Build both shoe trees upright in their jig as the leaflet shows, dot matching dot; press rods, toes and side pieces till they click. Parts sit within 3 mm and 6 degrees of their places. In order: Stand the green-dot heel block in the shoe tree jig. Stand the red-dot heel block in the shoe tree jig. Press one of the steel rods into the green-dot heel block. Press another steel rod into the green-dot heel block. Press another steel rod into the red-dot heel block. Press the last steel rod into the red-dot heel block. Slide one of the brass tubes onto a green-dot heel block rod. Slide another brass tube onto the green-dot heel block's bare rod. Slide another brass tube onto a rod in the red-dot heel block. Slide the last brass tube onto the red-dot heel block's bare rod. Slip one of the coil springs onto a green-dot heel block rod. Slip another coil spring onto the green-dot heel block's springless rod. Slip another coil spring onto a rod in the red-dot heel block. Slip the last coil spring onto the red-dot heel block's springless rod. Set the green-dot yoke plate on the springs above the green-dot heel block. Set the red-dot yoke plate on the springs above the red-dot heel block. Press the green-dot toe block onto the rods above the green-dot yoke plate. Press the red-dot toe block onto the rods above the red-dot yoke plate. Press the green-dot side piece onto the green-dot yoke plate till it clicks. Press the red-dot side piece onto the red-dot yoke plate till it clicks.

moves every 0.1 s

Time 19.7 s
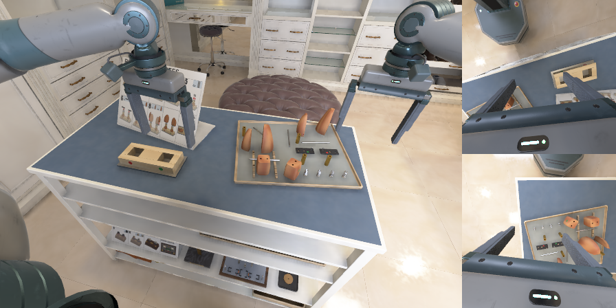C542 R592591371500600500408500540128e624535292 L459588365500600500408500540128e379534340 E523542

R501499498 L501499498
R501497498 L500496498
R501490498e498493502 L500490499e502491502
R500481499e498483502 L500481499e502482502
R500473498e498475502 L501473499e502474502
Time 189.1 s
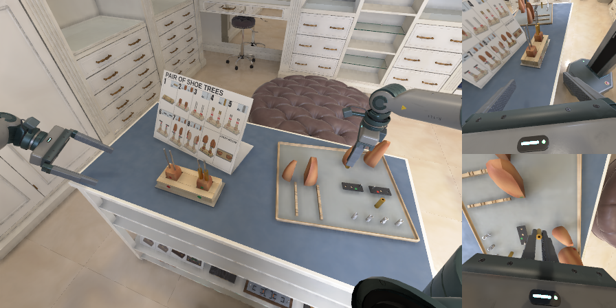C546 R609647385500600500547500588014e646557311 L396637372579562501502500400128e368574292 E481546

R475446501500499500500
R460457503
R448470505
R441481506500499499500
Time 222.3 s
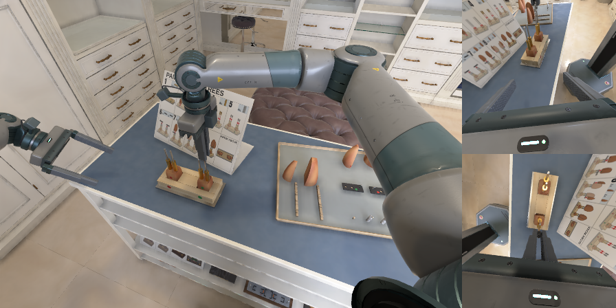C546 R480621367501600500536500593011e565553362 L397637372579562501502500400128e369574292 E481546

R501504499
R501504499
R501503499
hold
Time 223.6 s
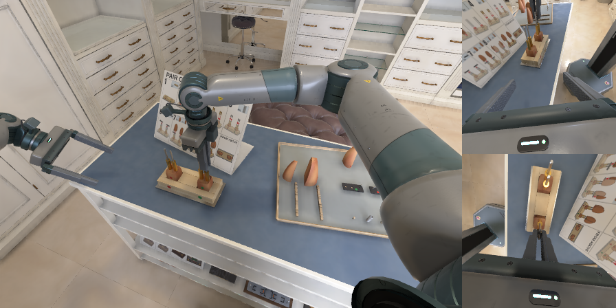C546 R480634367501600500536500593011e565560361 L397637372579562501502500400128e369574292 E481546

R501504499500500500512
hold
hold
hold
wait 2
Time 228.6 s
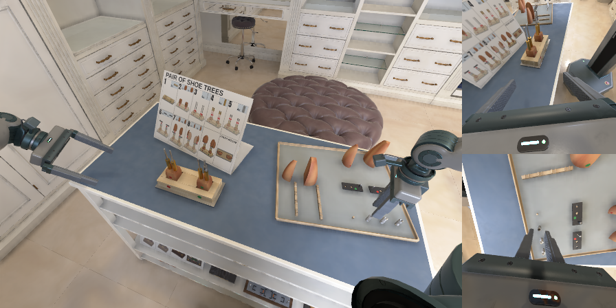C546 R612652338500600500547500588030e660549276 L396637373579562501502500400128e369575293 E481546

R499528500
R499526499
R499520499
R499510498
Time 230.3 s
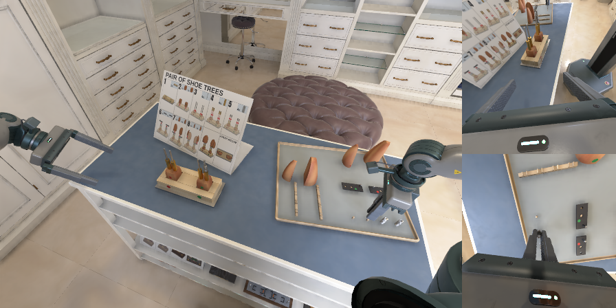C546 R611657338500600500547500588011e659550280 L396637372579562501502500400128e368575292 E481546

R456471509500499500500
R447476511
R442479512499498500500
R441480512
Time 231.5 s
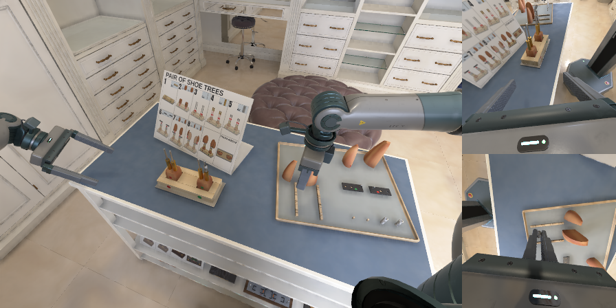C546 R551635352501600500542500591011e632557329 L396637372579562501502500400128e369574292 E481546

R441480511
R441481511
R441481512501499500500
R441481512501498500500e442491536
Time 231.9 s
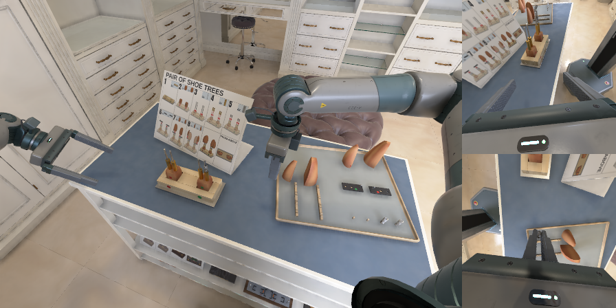C546 R530628356500600500541500591011e614556344 L396637372579562501502500400128e368574292 E481546

R441481511
R442480511
R442480511500498501500
R442480512
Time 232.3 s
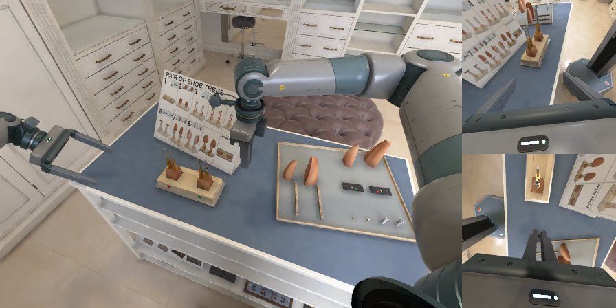C546 R509621361500600500539500592011e593552355 L397637372579562501502500400128e368574292 E481546

R442481512
R442482511501499500500
R442482511501498500500
R444485511
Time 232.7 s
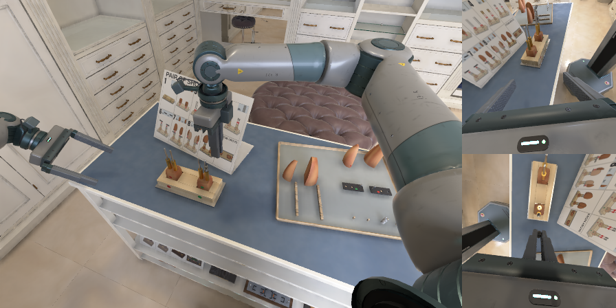C546 R488615366501600499537500593011e572549361 L397637372579562501502500400128e368574291 E481546

R456496509e456495504
R471509506501499501500e469503502 Le507501506
R486515503
R496514500
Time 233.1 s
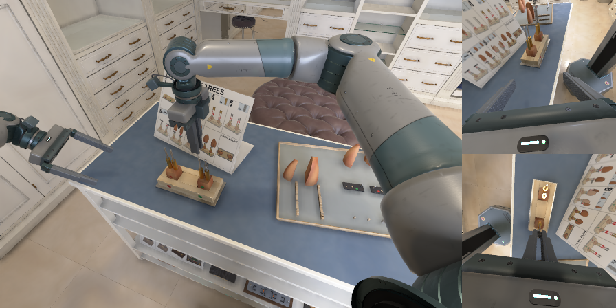C546 R475616369501600500536500593011e560548362 L397637372579562501502500400128e369574291 E481546

R501511499
R502506499
hold
R501500499
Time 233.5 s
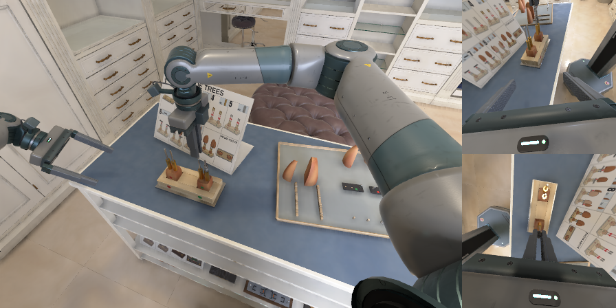C546 R474619369500600500536500593011e560550362 L397637372579562501502500400128e369574291 E481546

hold
hold
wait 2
R503499499
hold
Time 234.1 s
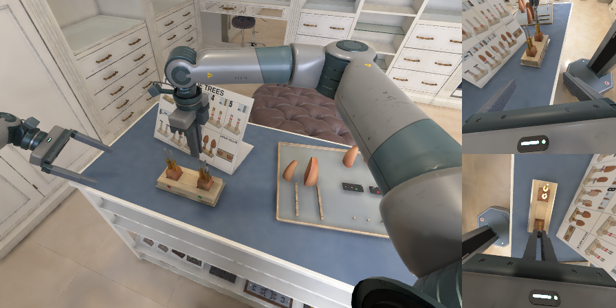C546 R475619369500600500536500593011e560550362 L397637372579562501502500400128e369574291 E481546

hold
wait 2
R502501500
R502503501499500499500
R502505501
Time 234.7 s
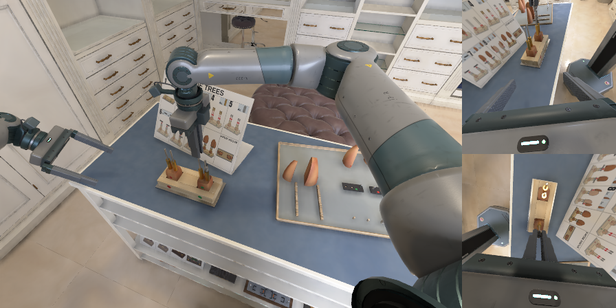C546 R475620369500600500536500593011e560551362 L397637372579562501502500400128e369574292 E481546

R501506500
R501506499
R501505499
R501503499
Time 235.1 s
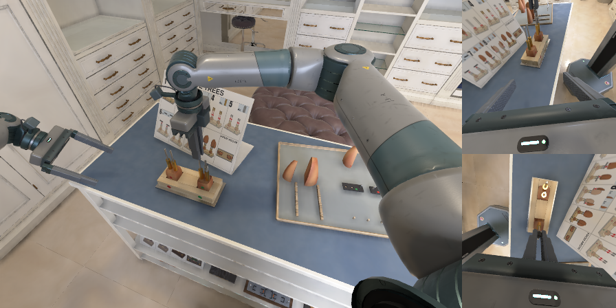C546 R475622369501600499536500593011e560552362 L397637372579562501502500400128e369574291 E481546

R501501499
hold
hold
hold
R501507499
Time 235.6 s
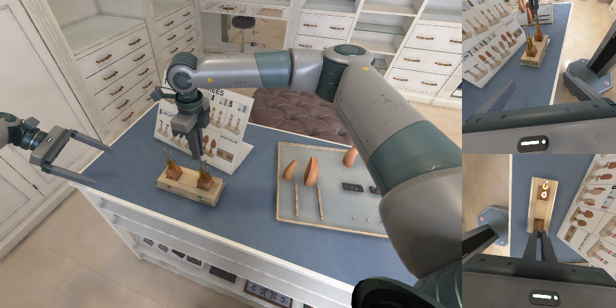C546 R475623369501600499536500593011e560552362 L397637372579562501502500400128e369574291 E481546

R501515499
R501523499
R501524499
R502522499
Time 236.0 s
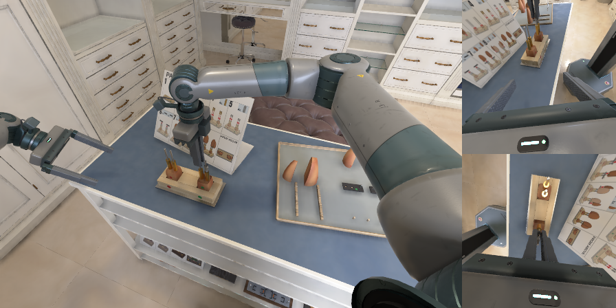C546 R475631369501600499536500593011e559557362 L397637372579562501502500400128e369574291 E481546

R501517499
R501510499
R501504499501500500512
hold
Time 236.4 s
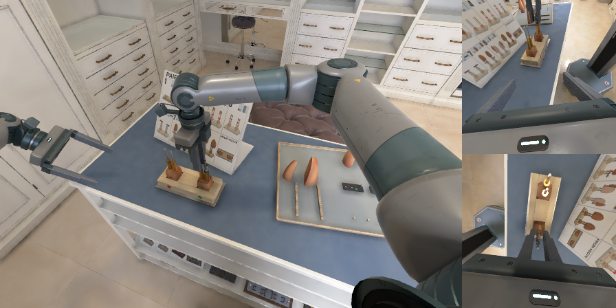C546 R475635369501600500536500593023e559559362 L397637372579562501502500400128e369574291 E481546

hold
hold
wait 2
R501488499
R503477498
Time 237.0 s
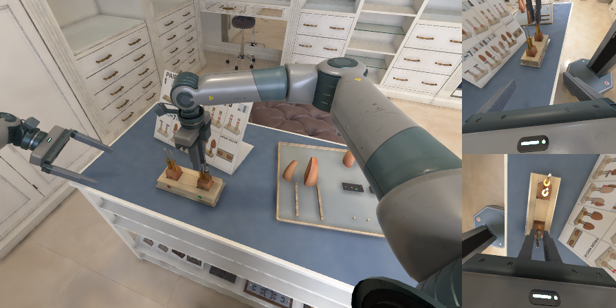C546 R475633369501600500536500593023e559559362 L397637372579562501502500400128e369574291 E481546

R511463497
R523458494500501500500
R540468491
R554485487499502500500
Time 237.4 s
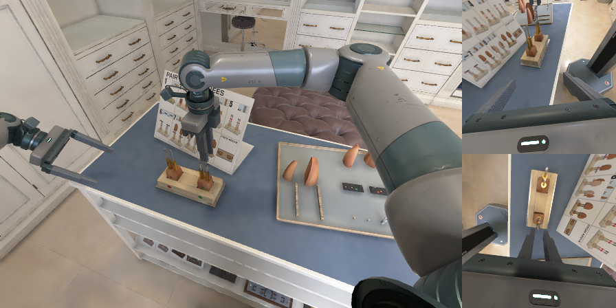C546 R482621368501600501536499593023e567552361 L397637372579562501502500400128e369574291 E481546

R562501486
R564509486499502500500e560503487
R564512485
R564513485500501500507
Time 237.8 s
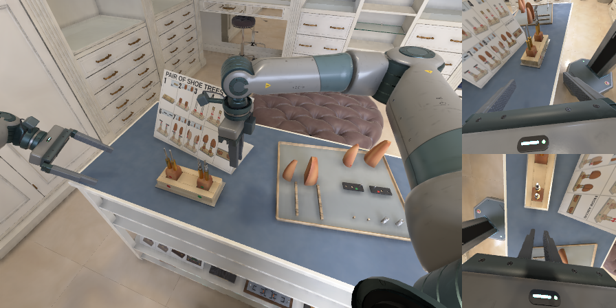C546 R507622362500600500538500592024e589551357 L397636372579562501502500400128e368574291 E481546

R563512484499501500500
R563513484499502499500
R563513485
R563513485500502499500
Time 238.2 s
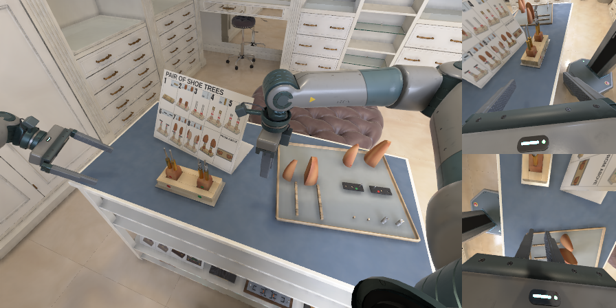C546 R530628357500600500540500592030e611554346 L396636372579562501502500400128e368574292 E481546

R563512485e555501461
R563512485500501500500
R562512484500501500500
R562513484500502500500
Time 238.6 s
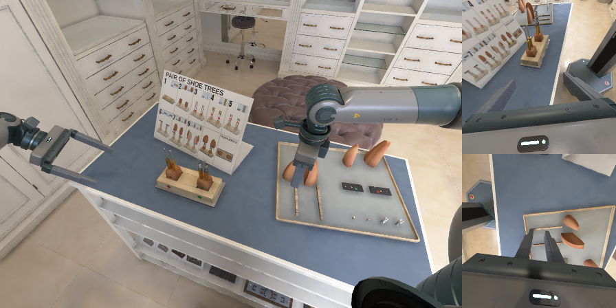C546 R552633352500600500542500591030e631555330 L396637372579562501502500400128e368574292 E481546

R562512485
R562512485
R562512485500501499500
R562512485500502499500
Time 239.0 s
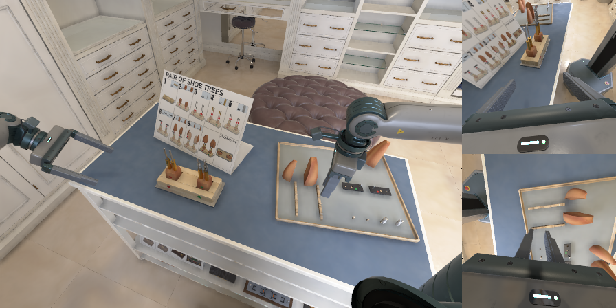C546 R572637347500600500543500590030e647555309 L396637372579562501502500400128e368574292 E481546

R562512485500502500500
R562512485500502500500
R562512485
R562512485500502499500
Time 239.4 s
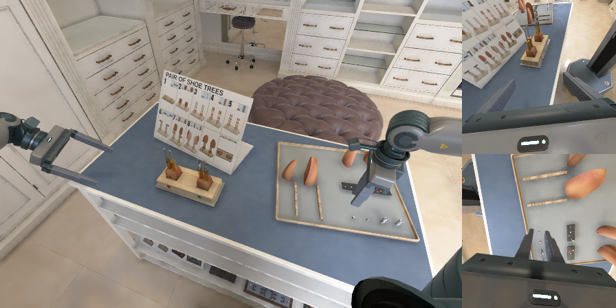C546 R597642342500600500545500589030e657552288 L396637372579562501502500400128e368574292 E481546

R561512485e513492452 Le505501504
R559512485
R550510487500501500500
R540509489
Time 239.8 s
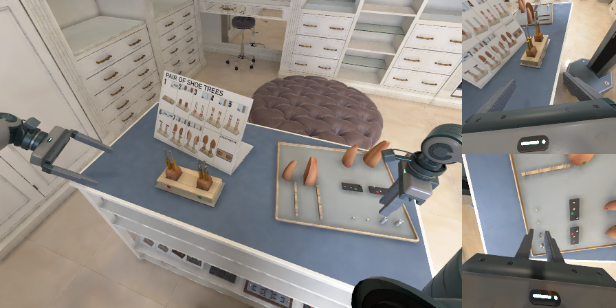C546 R617647337500600500546500589030e660549271 L396637373579562501502500400128e369575293 E481546

R527508493
R518508495
R509505497
R504502498
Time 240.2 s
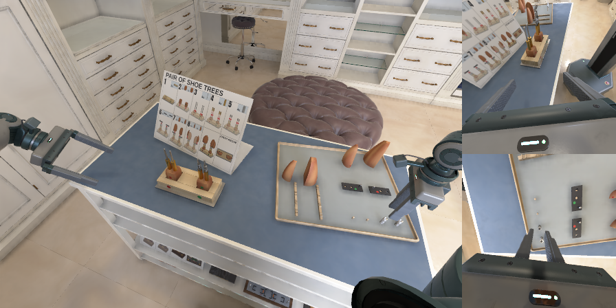C546 R624650335500600500547500589030e661548267 L396637373579562501502500400128e369575293 E481546

R500500499
hold
R499499499
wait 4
R498499498
hold
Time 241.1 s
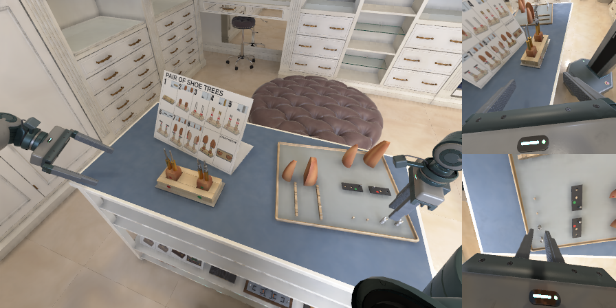C546 R624651335500600500547500588030e661548267 L396637373579562501502500400128e369575293 E481546

hold
R499498499
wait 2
R499506499
R499515500
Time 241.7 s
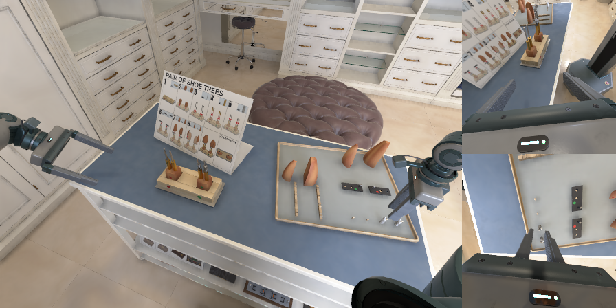C546 R623651335500600500547500588030e661548268 L396637373579562501502500400128e369575293 E481546

R499524500500501500500
R499528500
R500525500
R500519499501500500500
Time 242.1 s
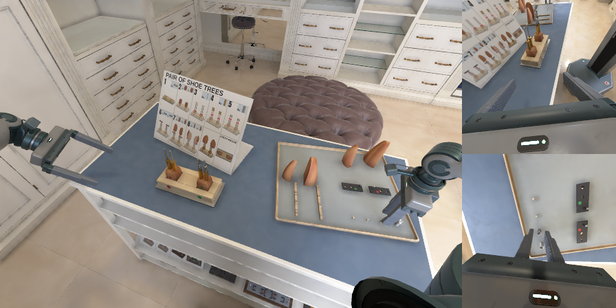C546 R623660336500600499547501588030e660549273 L396637373579562501502500400128e369575293 E481546

R500511498
hold
hold
hold
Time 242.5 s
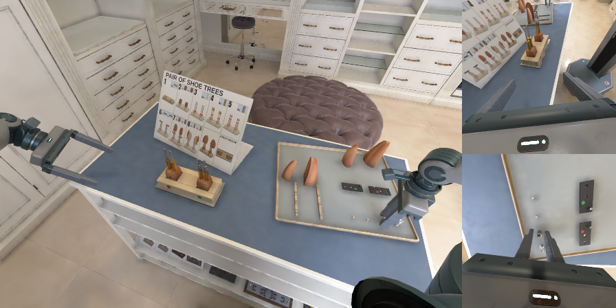C546 R623664336500600500547500588030e660549274 L396637373579562501502500400128e369575293 E481546

R499498499500500500470
hold
hold
hold
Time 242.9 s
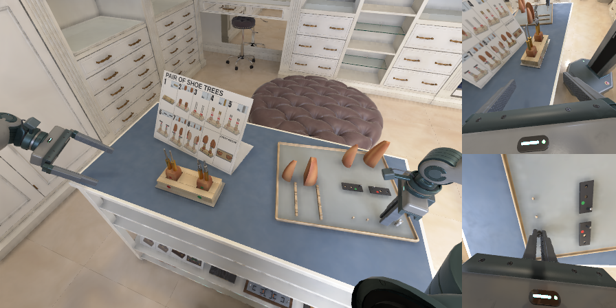C546 R623663336500600500547500588011e660549274 L396637373579562501502500400128e369575293 E481546

hold
hold
R500489499e501502496
R497478500e501502492
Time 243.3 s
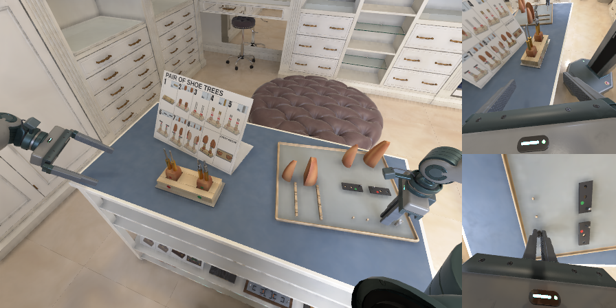C546 R623662336500600500547500588011e660549274 L396637372579562501502500400128e369575292 E481546

R484471506
R468470511500499500500
R452475518
R444480521
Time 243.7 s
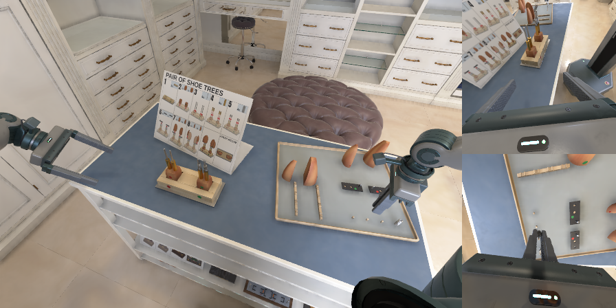C546 R611652341500600500547500588011e660550277 L396637373579562501502500400128e369575293 E481546

R440484523500499500500
R440485523500498500500
R440485521
R440485521
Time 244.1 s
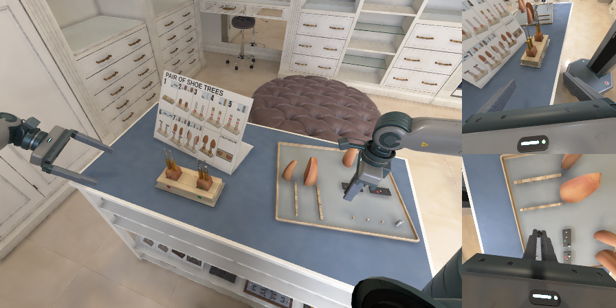C546 R590647349500600500545500589011e654554295 L396637372579562501502500400128e369575292 E481546

R439485520500499500500
R439485520e467506558
R438485520501498501500e464502556
R439485519
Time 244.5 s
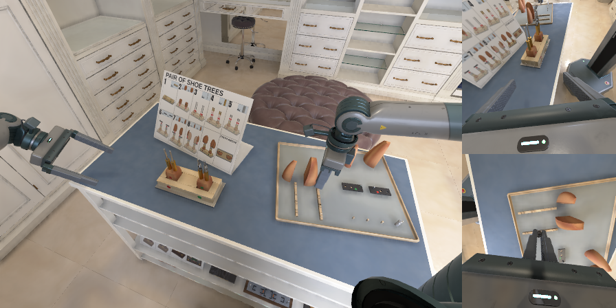C546 R568642357500600500544500590011e643556315 L396637372579562501502500400128e369574292 E481546

R439485517
R438485516500499500500
R437485515500498500500
R437485515
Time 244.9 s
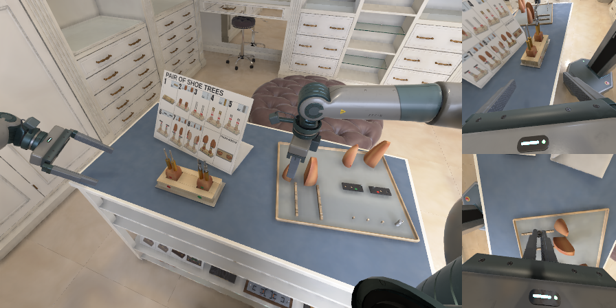C546 R546637364500600500542500591011e628557333 L396637372579562501502500400128e368574292 E481546

R438485514e446496542
R438485512501499500500
R437485512501498501500
R437485511
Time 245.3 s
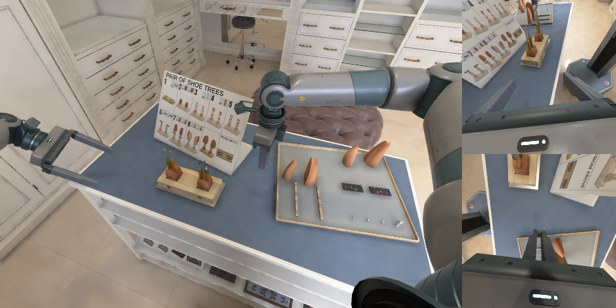C546 R523632369500600500541500591011e608556348 L396637372579562501502500400128e369575292 E481546

R437485510
R437485510500499500500
R437485508e437492522
R437485508501499500500
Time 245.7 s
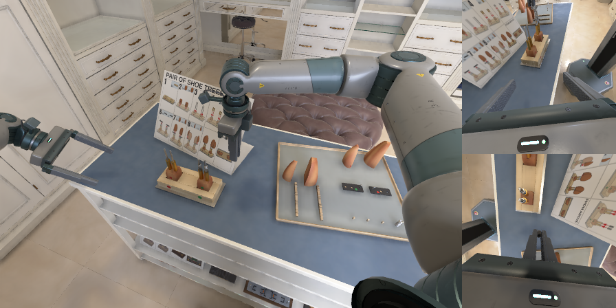C546 R501627373500600499540500592011e587554357 L397637372579562501502500400128e369574292 E481546

R437485506501498501500
R437485506
R437485505
R437486505501499500500
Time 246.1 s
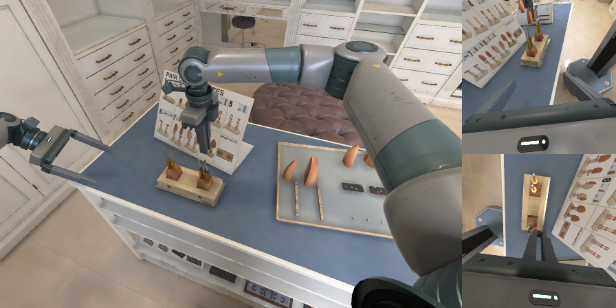C546 R478621375500600500538500593011e565551362 L397637372579562501502500400128e368574291 E481546

R438487504501499500500
R440487504
R449490503501499501500
R461494503
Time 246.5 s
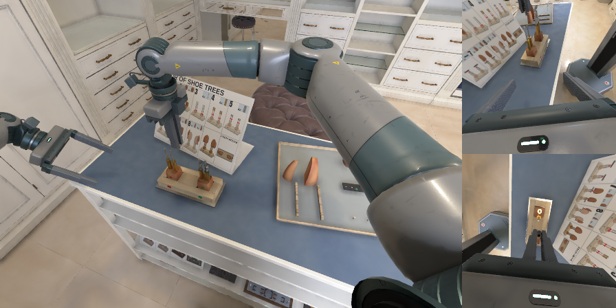C546 R457618377501600500537500593011e543549361 L397637372579562501502500400128e369574291 E481546

R474500502501499501500
R484504501
R493505500
R498503500
